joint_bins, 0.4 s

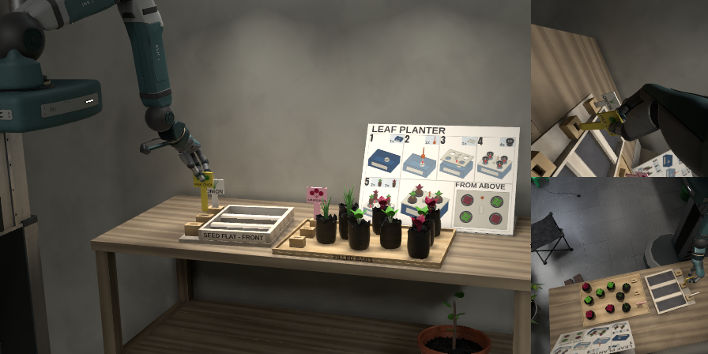R joints -74 63 109 -39 -32, 217 527 155, 37 13 -92, -16 98 8, 0, tips 15 39 124, 22 53 125, 4 52 125. Torso joints 865. Base. Camera 1162 -1372 634, -36 91 -22, 93 36 -4

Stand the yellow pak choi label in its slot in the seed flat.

126 130 127 127 128 1 128 128 128 128 128 128 128 128 128 128 128 128 128
